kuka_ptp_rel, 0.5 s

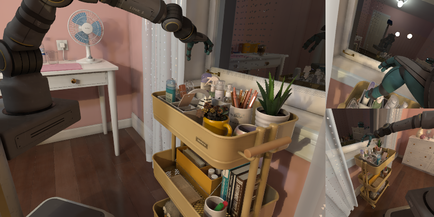R joints 102 41 52 83 22 21 -32, 409 -482 925, 54 7 -84, 57 -76 30, 66, tips 13 0 105, 18 78 105, 4 79 106. Torso joints 411. Camera -420 -608 1009, 89 29 -35, 31 -95 0

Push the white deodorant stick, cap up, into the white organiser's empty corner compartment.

PTP_REL {A1 1.11, A2 -0.92, A3 0.75, A4 1.08, A5 0.50, A6 0.06, A7 -0.19}
GRIP(65.8)
